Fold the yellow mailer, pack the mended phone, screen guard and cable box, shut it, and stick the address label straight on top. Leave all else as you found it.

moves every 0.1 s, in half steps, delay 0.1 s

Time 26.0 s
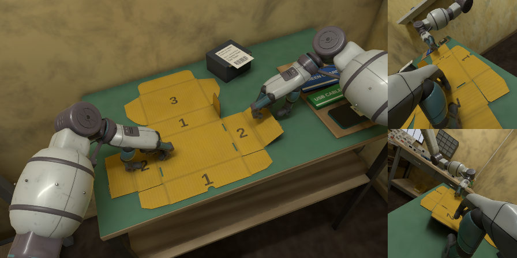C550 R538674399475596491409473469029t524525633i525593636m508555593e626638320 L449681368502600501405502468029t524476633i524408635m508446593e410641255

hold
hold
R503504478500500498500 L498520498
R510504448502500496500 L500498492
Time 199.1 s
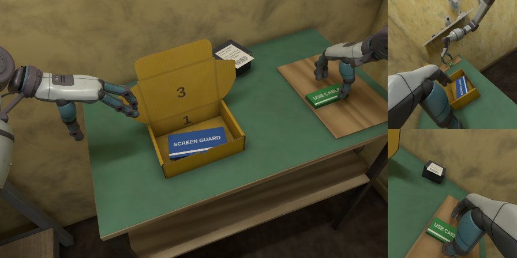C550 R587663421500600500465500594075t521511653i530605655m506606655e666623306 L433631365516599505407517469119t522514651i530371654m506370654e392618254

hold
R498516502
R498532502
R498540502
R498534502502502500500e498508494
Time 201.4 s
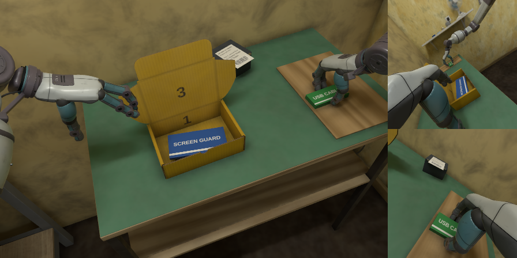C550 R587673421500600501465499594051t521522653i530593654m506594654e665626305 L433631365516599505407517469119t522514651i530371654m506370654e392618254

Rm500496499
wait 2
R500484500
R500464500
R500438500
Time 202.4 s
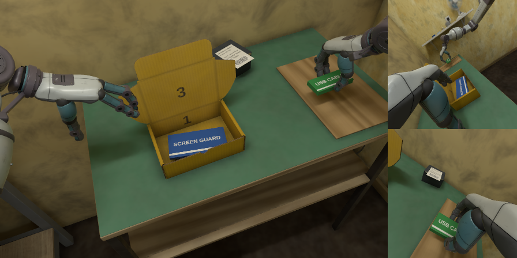C550 R581653419500600501467499594050t521522653i530592654m506593654e665621309 L433631365516599505407517469119t522514651i530371654m506370654e392618254

R401472455498506500500e461512527
R394490450498506500500e453520526
R394492450500508498500e445524526
R394492450500508498500e437526526
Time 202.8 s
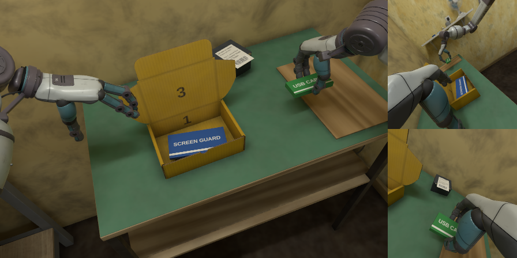C550 R560649409500600501472499596050t521522653i530592654m506593654e655625314 L433631365516599505407517469119t522514651i530371654m506370654e392618254

R396492450500506500500e433524528
R396494452498506500500e429524528
R394496452498506500500e421524527
R391494458500506500500e415520529
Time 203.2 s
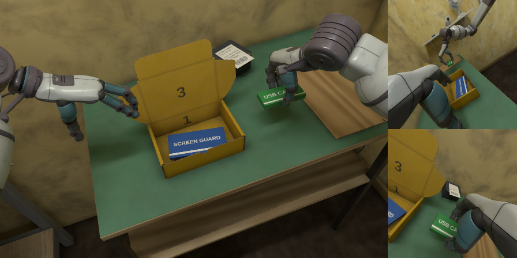C550 R538648399500600500477500597050t521522653i530592654m506593654e640630320 L433631365516599505407517469119t522514651i530371654m506370654e392618254

R391496460500506500500e411518527
R389500466500506498500e405516527
R387500470500506498500e399512525
R387504470500506500500e397510521
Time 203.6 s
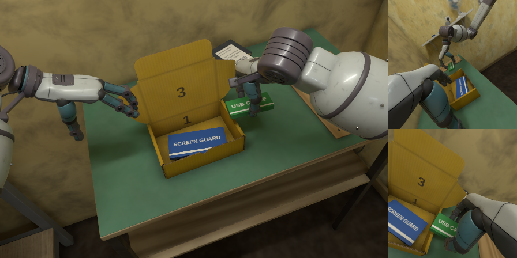C550 R515648391500600500481500598050t521522653i530592654m506593654e621634325 L433631365516599505407517469119t522514651i530371654m506370654e392618254

R389504472500506500500e399508517
R393502474500504500500e402504513
R401502477500504500500e408502509
R415510479500504500500e422502503
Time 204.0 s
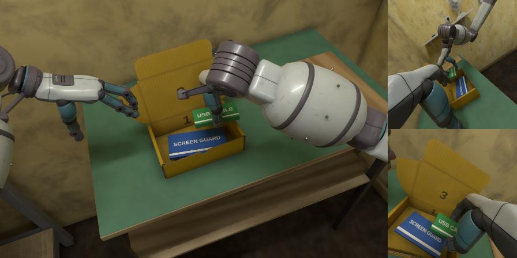C550 R492648386500600500485500599050t521522653i530592654m506593654e600635328 L433631365516599505407517469119t522514651i530371654m506370654e392618254

R431520482500504500500e438506498
R458526489
R482532495
R498524500
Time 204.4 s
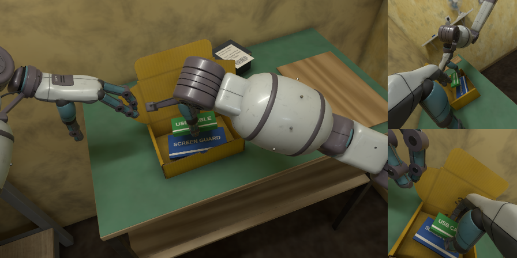C550 R482654383501600500487500599050t521522653i530592654m506593654e591636327 L432631365516599505407517469119t522514651i530371654m506370654e392618254

hold
hold
hold
hold
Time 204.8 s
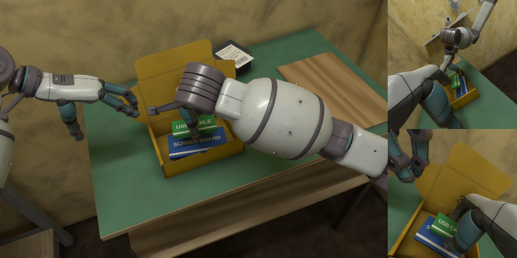C550 R482655383500600500487500599050t521522653i530592654m506593654e591637327 L433631365516599505407517469119t522514651i530371654m506370654e392618254

R500500500
hold
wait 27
R502524496
R506550494
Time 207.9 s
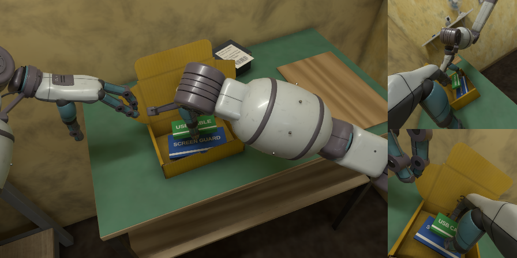C550 R482656383500600500487500599050t521522653i530592654m506593654e592638326 L433631365516599506407517469119t522514651i530371654m506370654e392618254

R506564496
R502556500e513518484
R500546498e508512490
R500534500t501507500i500495500m500497500
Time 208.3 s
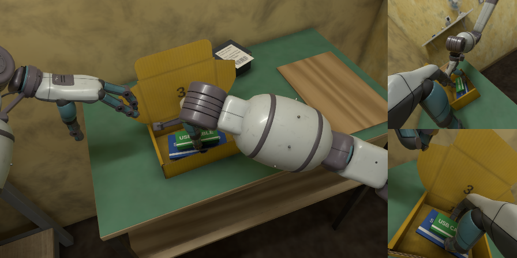C550 R483668383500600500487500599050t521522653i530592654m506593654e594642323 L433631365516599505407517469119t522514651i530371654m506370654e392618254

R500518500t500502500i500498500m500499500
Rt500500499i500501500m500501500
Rt500500499
Rt500499500i500501500m500502500
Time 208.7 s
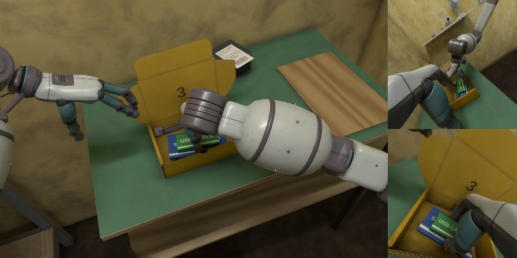C550 R483670383500600500487500599053t521520653i530593654m506594654e594643322 L433631365516599505407517469119t522514651i530371654m506370654e392618254

Ri500502500
Rt500497500i500504500m500504500
Rt500496500i500506500m500504500
R500502500t500497500i500506500m500505500
hold
Ri500503500
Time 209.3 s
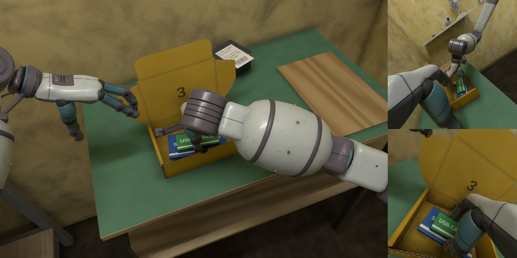C550 R483670383500600500487500599062t521516653i530599654m506599654e594643322 L433631365516599505407517469119t522514651i530371654m506370654e392618254

hold
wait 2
R500476500i500500501 L500496498502506500500t500492502i500502501m500502500
R500448500t501503500m500500501 L502494496502510502500t500488502i500505501m500505500
R502416502500496500500t501506500i500495500m500495500 L502490496504512502500t500486502i500508501m500509500
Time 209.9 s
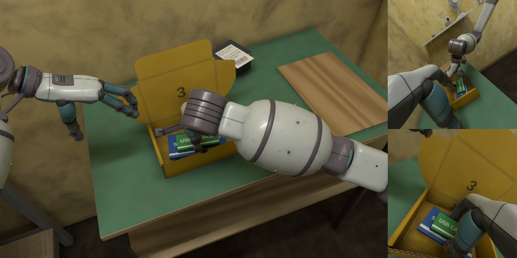C550 R483667383500600500487500599064t521516653i530600655m506600654e594641323 L433630365516598506406517471119t522511652i530372654m506371654e392618255

R510404502500490500500t500509500i500491500m500491500e509460530 L504490494504514502500t500487500i500509500m500510500
R530402507502472500500t500511500i500489500m500489500e543454533 L504486492504518502500t500489500i500510500m500511500
R550412510504454500500t500510500i500489500m500489500e577456529 L504486492504520502500t499490500i500510500m500511500
R564434514504444500500t500502500i500498500m500499500e597464517 L504486492504520504500t499490500i500511500m500511500
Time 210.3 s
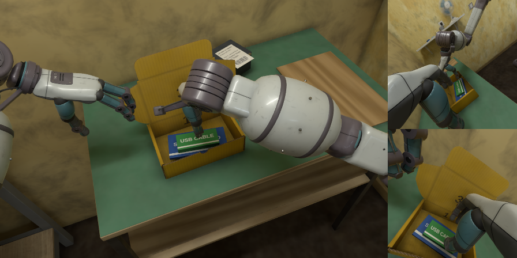C550 R487648383500600502473498596044t521526653i530590655m506590655e601633329 L433628364515599507403517483090t522494653i529384655m506383654e393617257

R566448514506442502500t500497500i500499500m500499500e602466509 L506484494504522504500t500489500i500511500m500511500
R566458514504440502500t500499500i500498500m500498500 L504482494504524504500t500489500i500511500m500511500
R566464514504440500500t500504500 L504486496504524502500t500491500i500510500m500511500
R563462516504440502500 L502484498506524504500t500492500i500511500m500511500
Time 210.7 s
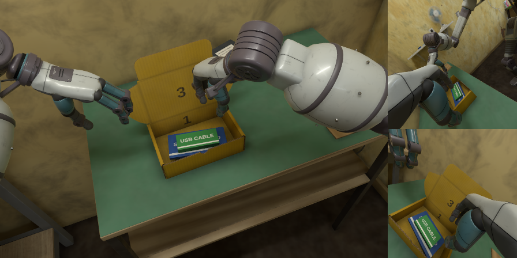C550 R500637386499600506436495577040t521526653i530587655m506587655e622626331 L434625362514599508401514499064t521482653i529398655m506397654e394615261

R564464514504440502500t500502500i500498500 L504486500506526504500t500492500i500511500m500511500
R568464514504440502500t500504499i500496499m500498499 L504488504506526504500t500492500i501511500m500512500e501474524
R567464516504440502500t500499500i500499500m500499500 L504488510506526504500t500500499i500503500m500501500e495460524
R565462516504440502500t500501500i500501500 L502488514506526504500t501488498i500509498m500504499e493454526
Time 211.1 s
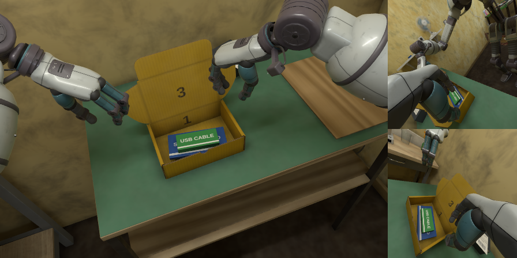C550 R513630389496599509410492543032t522532653i530583654m506584654e636618330 L435622363513599510402511518041t521472653i530411655m506411654e394610266

R563466516504440500500m500501500 L501492518506526504500t501500500i500503500m500502500e497456530
R557468518504440500500 L501496526506524504500t500498500i500503500m500505500e501456532
R549470522504440500500 L501496532506522504500t500503501i500498501m500500501e505456536
R537478525504440500500 L501502536504520502500t500488498i500507498m500503499e509458538
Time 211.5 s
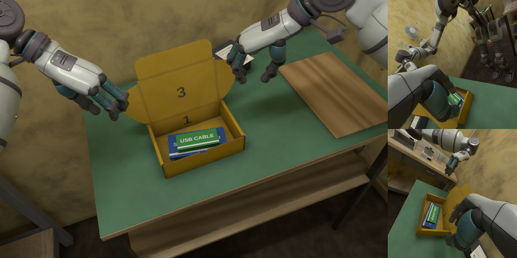C550 R526622392492599511400492500033t522531653i530585655m506585654e641611331 L435620367513598512407508536035t522470653i530415655m506413654e394600273

R523484531504440500500 L499504542504518502500t500501500i500501500m500501500e513460542
R505490536504440500500 L499504544504516504500t500498500i500502500e517460543
R493496540504440498500 L499506542504516504500t500505501i500497501m500501500e519462541
R483502541506442498500 L499506540504514502500m500501500e521470537
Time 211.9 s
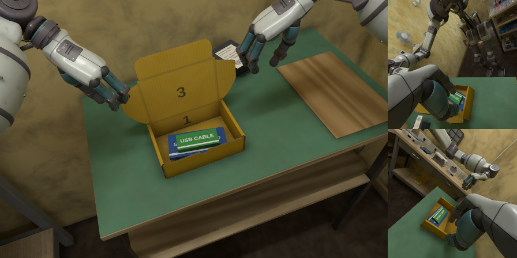C550 R529619399487599510409492458033t522532653i530585655m506585654e631606338 L435621376513598513413505549031t522467653i530417654m506414654e397592282

R475504543506442498500 L499504536504514502500e521472535
R466510545506440498500 L499504532504512502500t500501500e517470531
R464510547506440498500 L499502532504510502500e517474529
R464510545506444498500e391436532 L499504528504510502500
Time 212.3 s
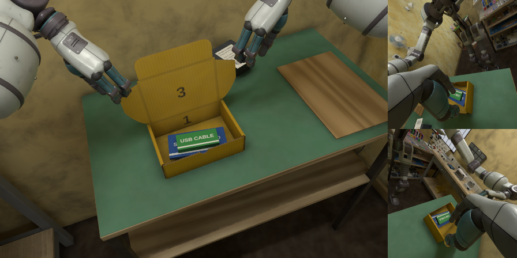C550 R524620407483598507435494424033t522532653i530585655m506585654e610597346 L435622383513598514418503557033t522469653i530416655m506415654e401586289

R467508541506450498500e403426527 L499504524504508502500
R473504537506456498500e409426519 L501502522504508502500
R479506531506462498500e416434511 L499502518502506502500e513482518
R481506523506470498500e428442508 L502502512502504502500
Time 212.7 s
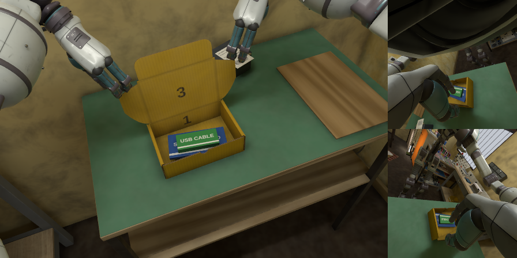C550 R517621415480598504466497406033t522532653i530585655m506585654e590583350 L435623389513598515422501562033t522469653i530416655m506415654e405584294

R485504520506476498500e440450502 L500498504
R492502512504486498500e462470501
hold
hold
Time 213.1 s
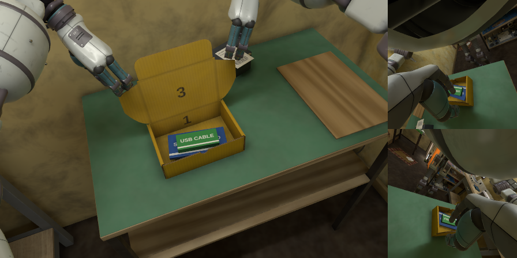C550 R515622419480598504480500402033t522532653i530585655m506585654e582576351 L435623390513598515422500563033t522469653i530416655m506415654e406583294

hold
hold
hold
R496528498t500501500i500499500e500504500 L514528498t500499500i500501500
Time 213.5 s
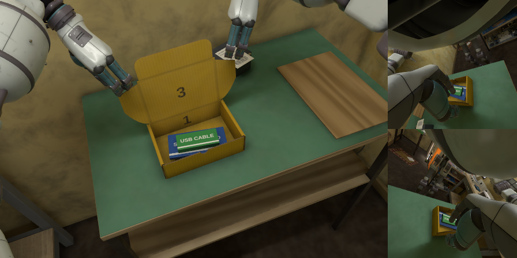C550 R515622419481598504480500402033t522532653i530585655m506585654e582576351 L435623390513598516422500563033t522469653i530416655m506415654e405583294

R492552496t500505499i500496499m500499500e500512500 L528552497t500495499i500503499m500501499
R488560494t499500500i500499500m500501500 L530560499t500499500i500501500m500499500
R484546493t500503500i500498500m500499500 L524546503t500495499i500503499m500502500
R486532494t500499501i500500501 L516532505t500501501i500499501m500500501
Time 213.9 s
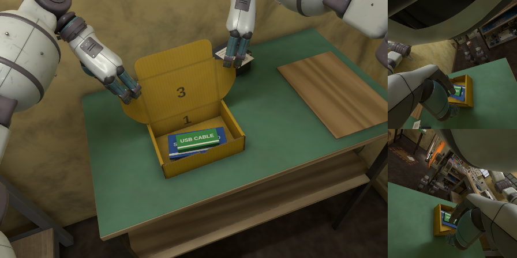C550 R513632418481598504480500402030t521534653i530583654m506585654e582580350 L440632389513598515422500563029t522466653i530418654m506415654e406589293

R490522492500502500500t500503500i500496500m500496500 L512524498498496500500t500498501i500503501m500504501
R494512488498518498500t500504500i500495500m500496500 L510512494496482502500t500498501i500503501m500504501
R497502484498536494500i500494500m500496500 L512502490496466504500t500495500i500506500m500505500
R501498482498544492500t500504500m500496500 L512498486494456504500t500497499i500503499m500502499
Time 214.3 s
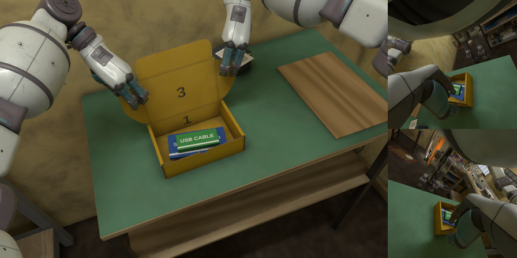C550 R511636416483598505471500404023t522537653i530579655m506581654e587584350 L442637389510598515417500556024t522465654i530421655m506419655e405591291

R501496482498546494500m500496500e574520498 L514496486494452504500t501486496i500510497m500505498e465506459
R497498482496548494500t500501500i500498499m500500499e572516496 L514496488494452502500t502477492i500515495m500507497e465502459
R497498482496550494500t501505498i500497498m500499499e566516494 L514498488494452502500t503476492i500515495m500508497
R493498482496550496500t502509497i500495498m500499499e560518492 L514498490494452502500t502482494m500509497
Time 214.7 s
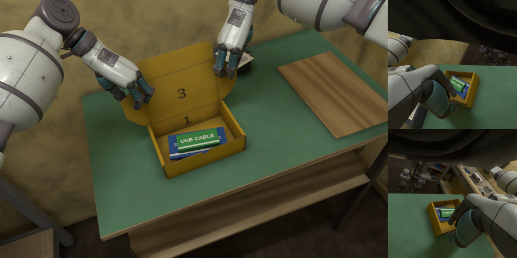C550 R511635412491599508441502419021t521536654i530575654m506580654e601587349 L445636386502599512403499525006t522454651i530433651m506422654e398592283

R491498484496546496500 L516496495496454502500t502484495i500507497m500511496
R491500484498536496500t502507499 L518498493498462502500t502480492i499510495m500512495
R491498484500528498500t501504500i500500501 L516498493498472500500t502479491i499511495
R491498484500520498500t501500500i500503501 L516496495498480500500t501483494i499510496m501508497
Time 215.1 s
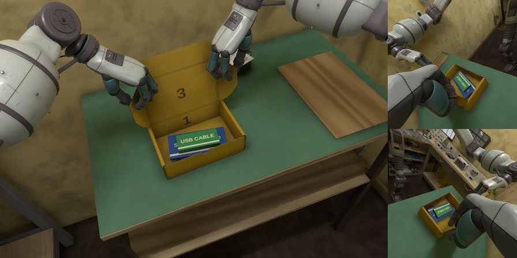C550 R510635409498600509420503440014t522540652i530571653m506579654e610589348 L448636385496600509400497495000t522451650i529434651m506427653e394592277

R490500486498516498500 L516498497498484500500t501487496i500508498m501506499
R486500486498512498500 L518500499498488502500t501485495i500510497
R486500488498512498500t500502499m500501500 L518500499498490502500t501486495m500505498
R484498489496522498500t500504499 L520498503496480500500t501484494
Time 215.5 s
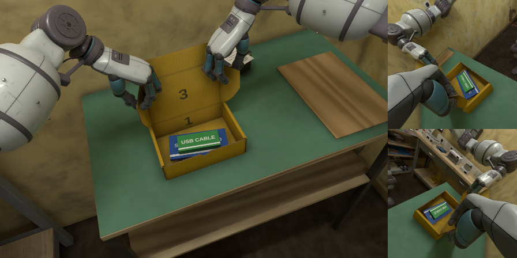C550 R508635406500600508414504449019t521536653i530574654m506578653e612590347 L451636384495600506401496484000t522452651i529435652m506429653e393592276

R482498491496534498500t501506499i500499500m500501500e518498499 L520498505494466498500t502480492i500512494
R482500493496542498500t501507499e522496497 L520498505494458498500t502477490i500514493m500503499
R484498495496540498500t501508498i500498499m500499500e520498497 L518498507496460498500t502475489i500516492
R488498498498526500500t501508498i500498499e512500498 L512498504498474498500t502473489i500518492m500504500
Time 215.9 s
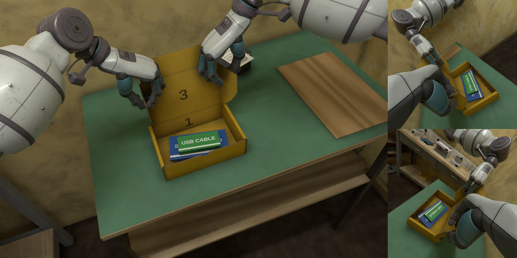C550 R505634405504600505404505472018t521537653i530573654m506579653e615589347 L454635385494600501408495461000t522452651i529434652m506432651e392592274

Rt502508498i500498499 Lm500504499
Li501519492
Rt502506499 Li501520491
Ri500499500
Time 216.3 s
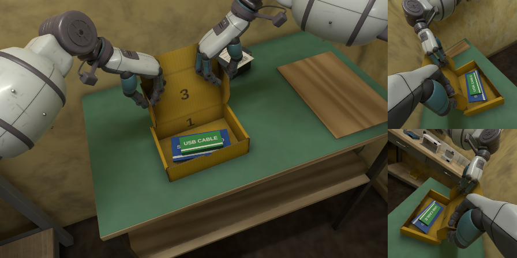C550 R504634404504600504402505479013t520541652i530571653m506577653e616590347 L455635385495600500411495454000t522452652i532435653m506432652e392592274

R500500500t502505499m500500501 Li495517491
R508502490502502502500t502505499i500499500 L514504488504498502500
R519506477508502502500i500499500 L527508475508496504500
R525512467516500507500t501506499i500498500m500499500 L527512465516496507500
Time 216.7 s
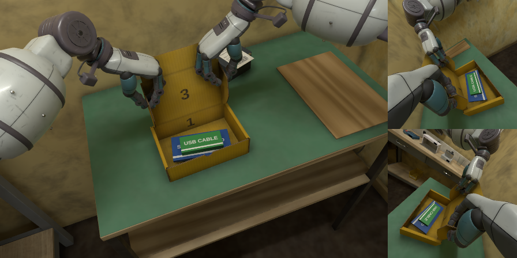C550 R504635403503600505402504480011t521542652i530570653m506577654e620591346 L456635384494600502412496452000t520452652i530436652m506432652e390593271

R521514465522500511500 L523516463524498507500t506472488i499518491
R515516466526502513500 L517518463528500507500
R511516468528504513500t501505499i500499500m499498500 L515522464530500507500e472502439
R511522466530504515500 L515526464532498509500
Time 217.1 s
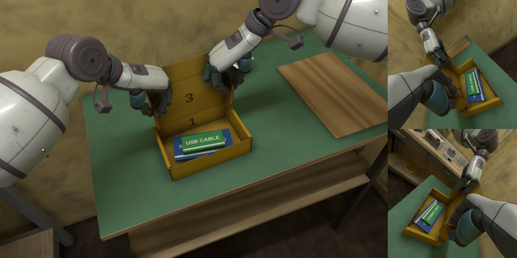C550 R508637397496598522402501481007t520544652i530568653m506576654e635595340 L460637377488598519413500450000t519453652i538439652m506432652e384594259

R513528464531500517500i500499500 L515532462534500509500
R515534462533498517500i500498500 L517540461536502509500t508471488
R515534466535498517500t502504499m500499499e566534456 L515544462538502511500
R513536468537498517500e560536454 L513548466538504511500t509471488i491516491m500504499
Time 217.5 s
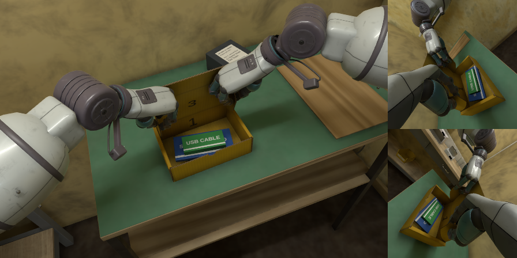C550 R511642390486589544402494481005t521546652i530567653m506574654e649602331 L463642370481588543414506450000t519453652i537439651m506432652e380596245

R511540472536496515500t502505499m500499500 L511550470536506511500
R511542476538492513500 L507552474536510513500t510471487i492517490
R513544478538488509500t501505499 L505554476533512517500
R513544482538488507500i499498500m500499500 L503552478531512521500
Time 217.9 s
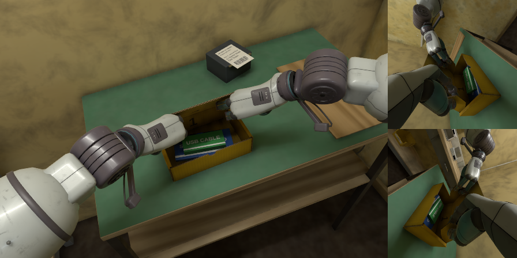C550 R513649385475571565404490474004t521546652i530567653m506573654e659611321 L465649365477571566410511457000t518452651i532437652m506431653e379603233

R510540486534488503500 L501548482527512521500t513473488
R510536490530490501500i500497499m500499500 L498544486523512521500
R508530494526490499500t501505499i500497499m500499500 L494538490519510521500
R504522496518494499500 L494528494512508514500t514474489i498522488
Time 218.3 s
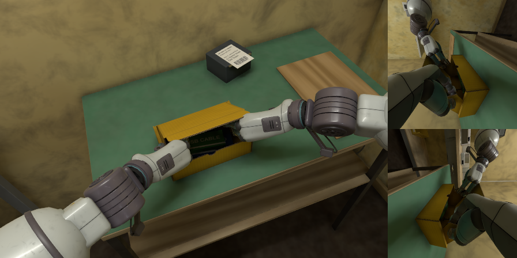C550 R515656382468554578407495465003t521547652i530566653m506572653e663617314 L465656362474554580406505466000t518451651i531435652m506432653e380610226

Rt500503500i500499500
Rt500500501i500499500m500501500 L496508500
Ri500499500 Li500521489m501503499
Rt500501500m500500501
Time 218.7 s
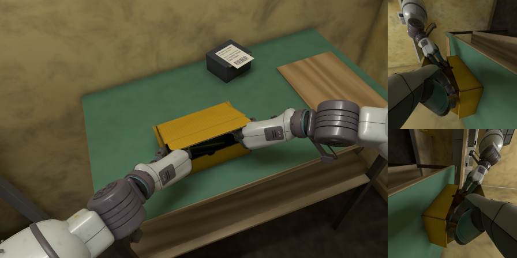C550 R515658382466549580407498463003t521547653i530567654m506572653e663619313 L465658361474550583405503469000t519451651i528435652m506432653e380611225

Rt500502499i500498499
R500502504m500498500 Li498523488
L496508500
R498502504i500498500
